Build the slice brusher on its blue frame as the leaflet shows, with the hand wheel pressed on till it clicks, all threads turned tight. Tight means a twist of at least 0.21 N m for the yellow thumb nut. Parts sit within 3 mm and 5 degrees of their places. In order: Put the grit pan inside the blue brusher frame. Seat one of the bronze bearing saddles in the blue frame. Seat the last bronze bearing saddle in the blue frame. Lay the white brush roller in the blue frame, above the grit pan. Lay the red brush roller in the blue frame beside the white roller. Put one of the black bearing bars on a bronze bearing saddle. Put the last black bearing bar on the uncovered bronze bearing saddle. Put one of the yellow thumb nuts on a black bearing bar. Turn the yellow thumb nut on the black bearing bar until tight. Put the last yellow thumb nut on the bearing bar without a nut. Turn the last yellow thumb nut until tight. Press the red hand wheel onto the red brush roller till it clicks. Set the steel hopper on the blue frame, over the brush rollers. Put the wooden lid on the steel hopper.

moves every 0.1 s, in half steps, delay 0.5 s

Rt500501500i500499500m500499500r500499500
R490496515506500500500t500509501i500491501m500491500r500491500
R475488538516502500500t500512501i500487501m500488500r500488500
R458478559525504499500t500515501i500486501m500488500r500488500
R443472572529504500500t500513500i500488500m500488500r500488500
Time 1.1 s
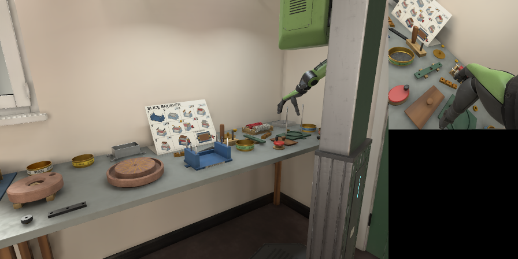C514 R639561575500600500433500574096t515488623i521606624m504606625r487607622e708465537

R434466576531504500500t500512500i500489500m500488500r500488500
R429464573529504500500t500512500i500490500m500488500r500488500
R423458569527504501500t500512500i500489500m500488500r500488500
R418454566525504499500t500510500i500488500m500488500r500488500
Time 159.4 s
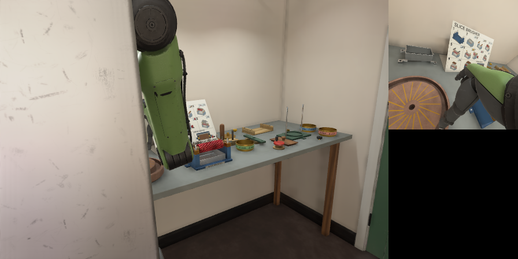C514 R448571488484599506511496599071t515488623i515605624m506543574r490540566e484549398

B455497580
R500500500500500500500 B455496581
B457496578
B460497572
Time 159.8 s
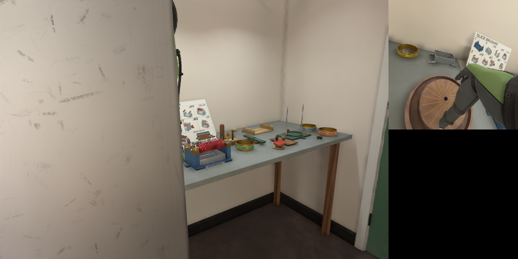C514 R427571474483598503494496600072t515488623i515605624m506543574r490540566e479549392

B464497562
B469498554
R501502502 B475498544
B481499532
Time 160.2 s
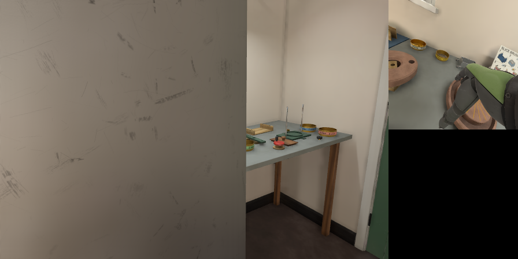C514 R403571449483599499471496595072t515488623i515605624m506543574r490540566e472549382

B488499520
hold
R501500502
hold
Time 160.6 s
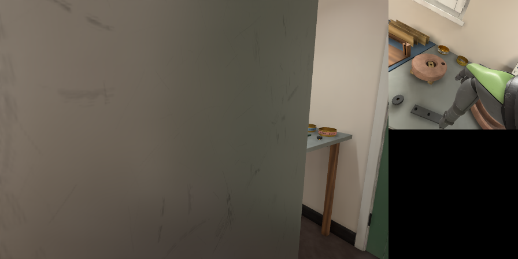C514 R389570424483599496453495588072t515488623i515605624m506543574r490540566e469549370

hold
hold
hold
hold
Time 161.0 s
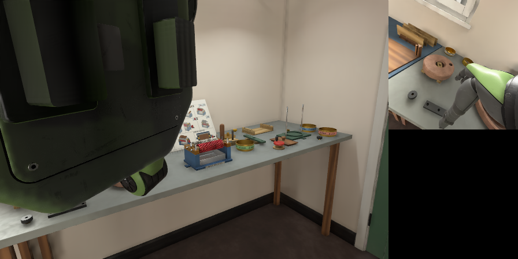C514 R387571420483599496450495587072t515488623i515605624m506543574r490540566e469549368

hold
R500502500
R500510500e500510500
R500524500e500524500
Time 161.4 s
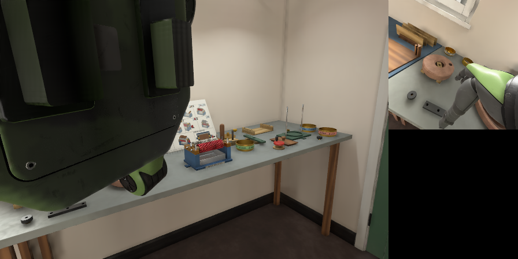C514 R387571420484599496450495587072t515488623i515605624m506543574r490540566e469549369

R500540500e500538500
R500552500e501544498
R500552500e501546498
R500548500e502544499
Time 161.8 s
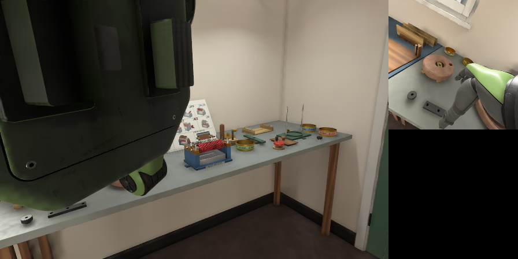C514 R387571420484599496450495587072t515488623i515605624m506543574r490540566e469549369

R500542500e500542500
R499538498e500542500
R499540498e500542500
R500540500e500542500
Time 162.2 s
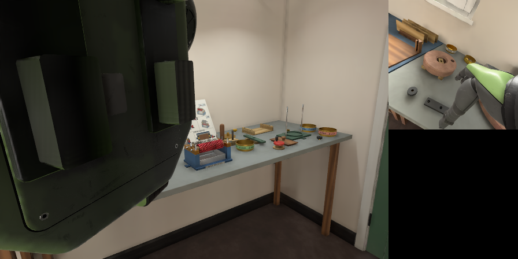C514 R387580420484599495450496586072t515488623i515605624m506543574r490540566e469556368

R500538500e501542502
R500528500e497542503
R500514500e497526503
hold
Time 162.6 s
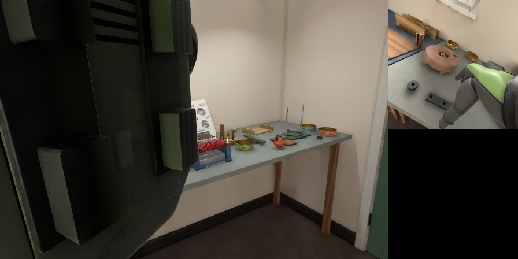C514 R387589420483599495450496586072t515488623i515605624m506543574r490540566e469565368

hold
hold
hold
R500502500t500508502i500497501
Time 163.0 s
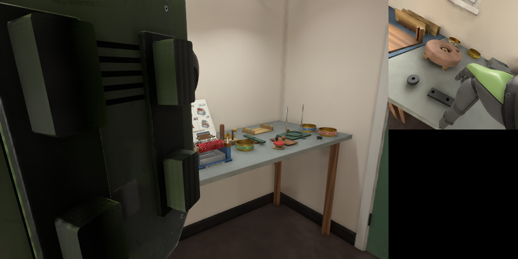C514 R387596420484599496450496587072t515488623i515605624m506543574r490540566e469575369

Rt500516501i499489501
Rt500516498i499489501
Rt500511495i500488497
Rt500509489i500488489
Rt501510485i501486483
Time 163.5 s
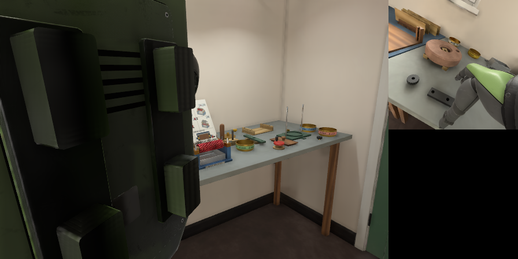C514 R387596420484599496450495587071t515488623i515605624m506543574r490540566e469575369

Rt501511487i501489486
Rt500503497i500500499
Rt500504499i500498501m500500499r500500499
Rt501503498i501497498m500501500r500500501
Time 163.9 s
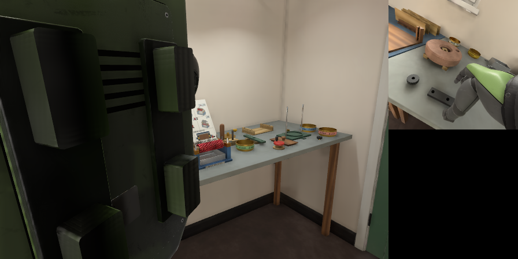C514 R387596420484599496450496587047t515505622i515592625m506543574r490540566e469575369

Rt500501497i501497496
Rt500502499i500499498m500500501r500500501
R500502500t499500500i500497499
R500520500t500505499i501493498m500500498r500500498
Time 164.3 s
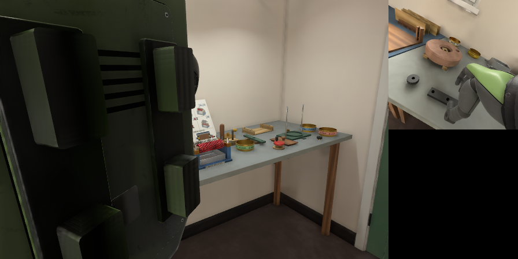C514 R387596420484599496450496587030t516516609i515579611m506543574r490540566e469575369

R502540499498500499500t500500499i500499500m500500499r500500499
R502550499t501500500m501500500r500499500
R500546500498500501500m500500501r500500501
R500538500
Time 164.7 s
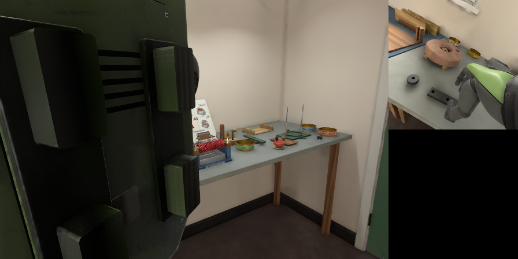C514 R387596420483599496450495587025t516519607i516575608m506544575r490540566e469575369

R502528499501500502500
R500516500
hold
hold
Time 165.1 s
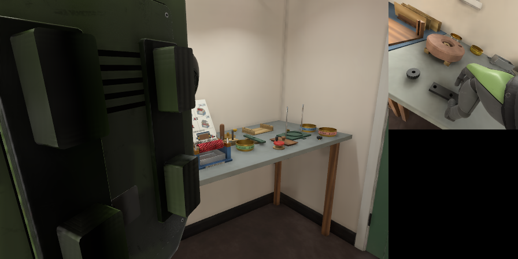C514 R387604420484599494450497586023t516520606i516573608m506544574r490540566e470575367

hold
R501506502499500496500t501504501i501495500
R501506502496500495500
Rt501504501i501495500
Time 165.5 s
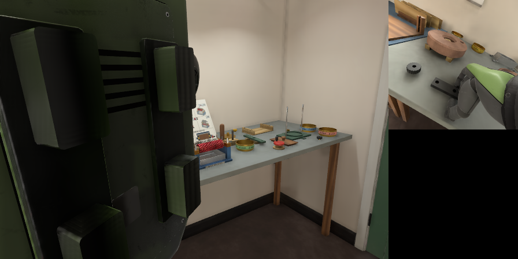C514 R387608420483598494450496586023t516521606i516574608m506544574r490540566e471576366

Ri501495500
Ri500495500
Rt500503500i500495500
Rt501504501i500501500
Rt501504501i500502500
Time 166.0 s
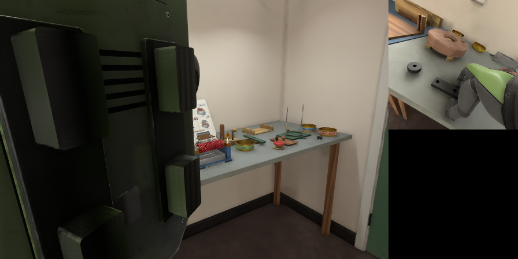C514 R387608419485599493450499586019t516523606i517569608m506544574r490540566e470576366

Rt501504501
Rt501505500
Rt500505500
Rt500501500i500499500
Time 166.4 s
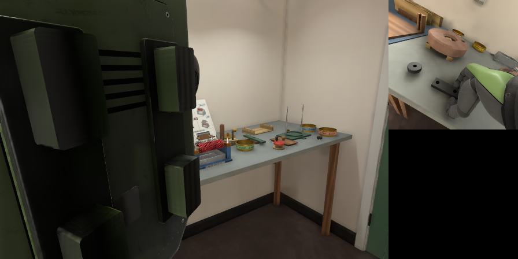C514 R387608419485599493450499586014t517525606i518565608m506544574r490540566e470576366

Rt500502499i500496498m500500499r500500499
Rt500504499i501494498m500500497r500500497
Rt500505499i501494498
Rt500506499m500500497r500500497
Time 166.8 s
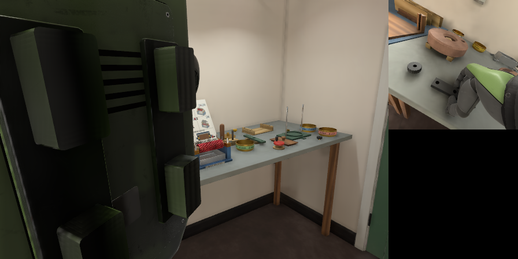C514 R387608419485599493450499586012t518529606i518567608m506544574r490540566e470576366

Ri500495498m500500497r500500497
Rm500500497
R501504502500500500500i501494498m500500497r500500497
Rm500500497
Rm500500497r500501497
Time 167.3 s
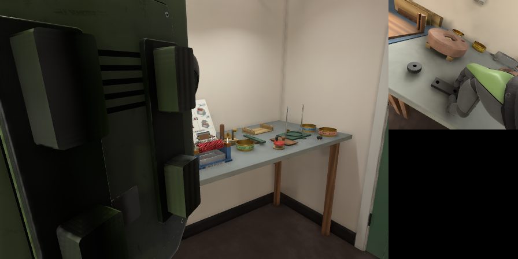C514 R387608419485599493450499586010t518529606i518565607m506544571r490540563e470576366

R502504501
Rm500500497r500501498
hold
hold
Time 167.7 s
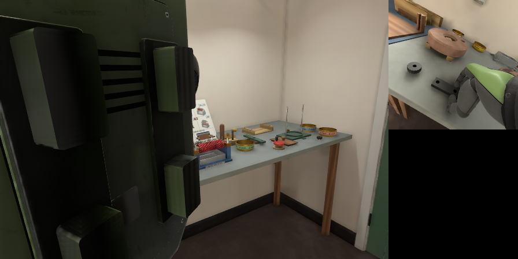C514 R387608420485599493450499587010t518530606i518565608m506544567r490540560e470576366

R502498501m500501499r500501499
R501492502
R501484502t500505498i501495498r500501499
R500476500t500503499i500497499m500500501
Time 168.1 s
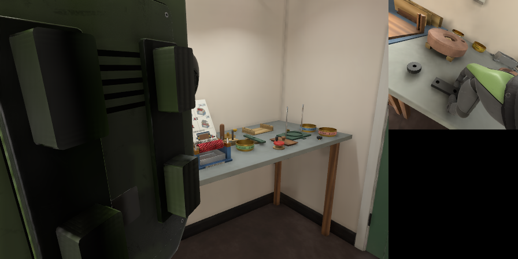C514 R387608420485599493450499587010t518530606i518565608m506544564r490542557e470576366

R500472500502500499500t500502499i500498499r500500501
R500472500m500500503r500499502
R500476500i500497498
R500484500t501504498i501496498
Ri501495498m500500499
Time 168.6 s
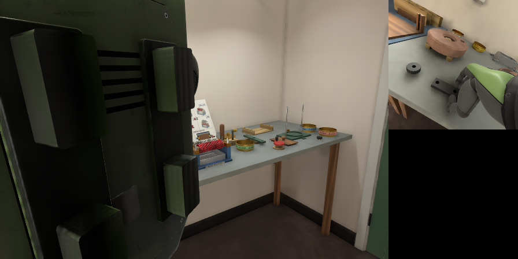C514 R387607420485599493450499587010t517530606i518565608m506545562r490543556e470576367

Rt501505498r500501499
Ri501494498m500500498
Rt500506498
R499496498t500507497i501493497r500500499
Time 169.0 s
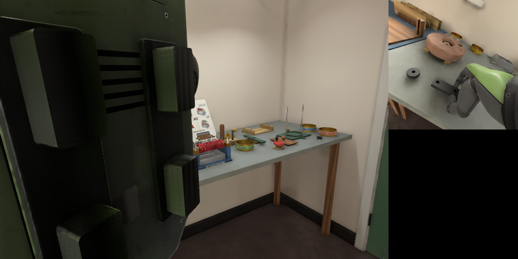C514 R387602420486599494450498587010t517529606i517565608m506545565r490542557e469575368

R499480498
R499458498500502500500
R504434505500504500500
R511424516501508498500
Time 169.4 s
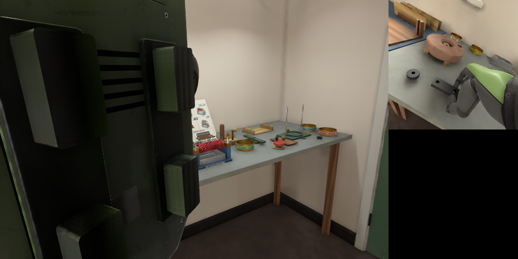C514 R387601420486599494450498587010t518529606i518564608m506545564r490543557e469575368

R530438542499520496500
R549464565498532494500
R561482579498538494500
R564486582498540494500
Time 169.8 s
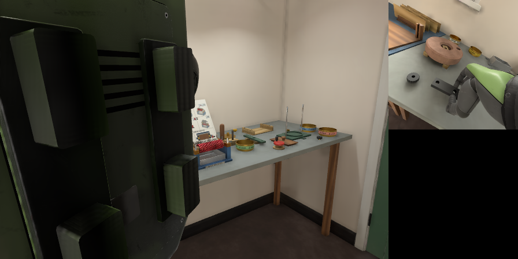C514 R387596420486599494451498587010t518530606i517564608m506545563r490543556e468574369

R565484580499540496500
R567482577501540498500
R568480575503540497500
R570476574504540499500
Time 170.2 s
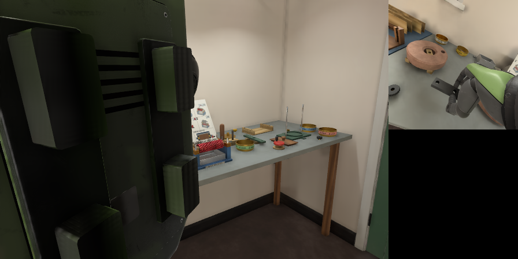C514 R394585430488599496466500594010t518530606i517564608m506545563r490543556e468570377

R571474572506540498500
R573470569506538500500
R572468565508538500500
R570466560509536502500
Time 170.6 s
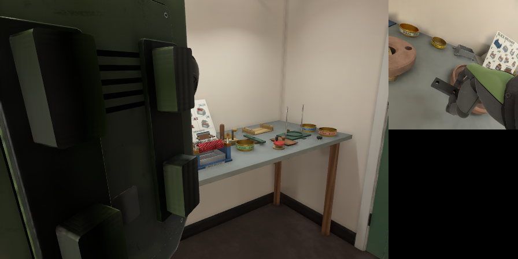C514 R407582446489599499494500600010t518530606i517564608m506545563r490543556e473565387

R563470549507532502500
R549474536506524500500
R528484519504514501500
R512492507
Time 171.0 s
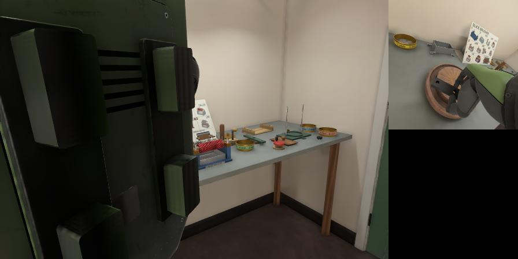C514 R422577461490599505522497597010t518530606i517564608m506545563r490543556e479558396

hold
hold
R499498498
hold
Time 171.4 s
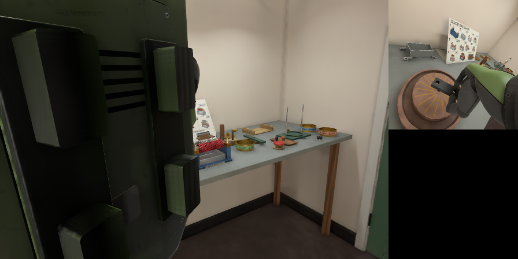C514 R433572470491599512542493591010t518530606i517564608m506545563r490543556e485553402

B502500495
B508500482
B517499464
R501502502 B525499452
R501502504 B530499448
B531499448
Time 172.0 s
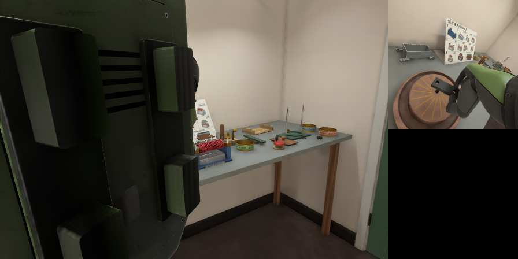C514 R434571471491599513543492590010t518530606i518564608m506545563r490543556e486552402

B528499450
R501498498500500500500 B522500461
B513500478
R499496496
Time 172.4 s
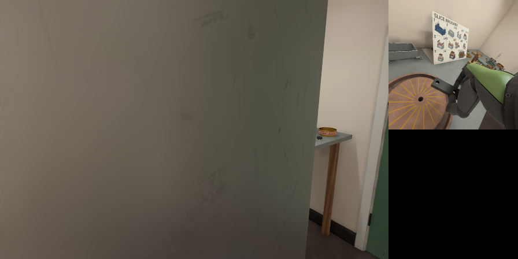C514 R452571480492599514554492584010t518530606i517564608m506545563r490543556e495552406

R496494495500500500500
R499494496
hold
hold
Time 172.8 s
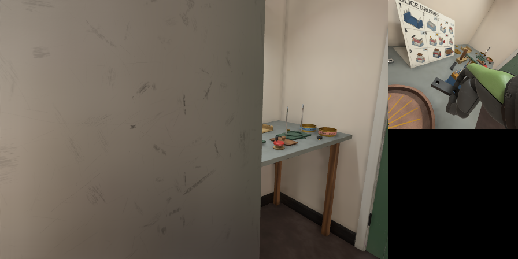C514 R468571488495599515565492576010t518530606i517564608m506545563r490543556e500552408

hold
hold
hold
hold
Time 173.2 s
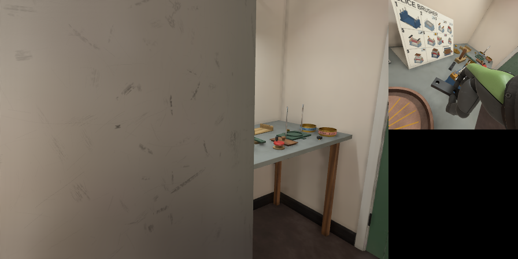C514 R468571488495599515565492576010t518530606i517564608m506545563r490543556e500552409

hold
R519494516500508500500
R538488531501518502500
R556484545501526502500
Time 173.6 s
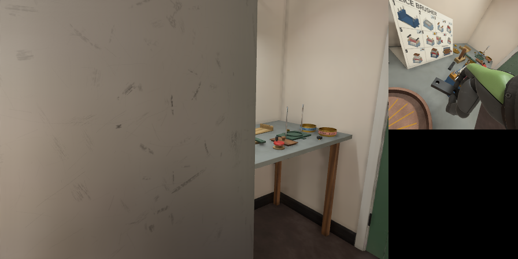C514 R469571489495599515565493575010t518530606i517564608m506545563r490543556e501552409

R569484548501530504500
R577484545501532504500
R578488541501532504500
R564506530501526504500
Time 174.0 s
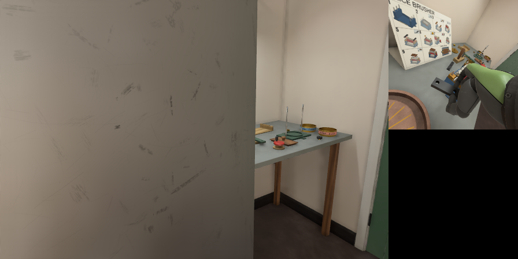C514 R473570492495599515570493571010t518530606i517564608m506545563r490543556e501550410

R546524518501518504500
R521534507501508502500
R506532500
R498520499
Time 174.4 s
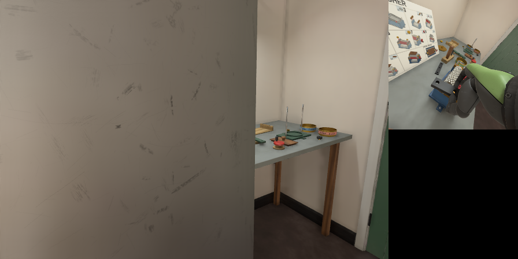C514 R486568500496599516582495557010t518530606i517564608m506545563r490543556e501544414

R499508498
R499500498
hold
hold
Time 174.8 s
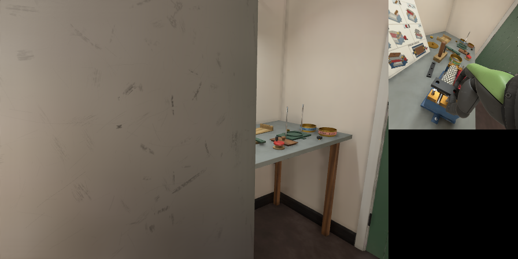C514 R494573504495599516588497547010t518530606i517564608m506545563r490543556e502541416

hold
hold
R498500499
R498502499
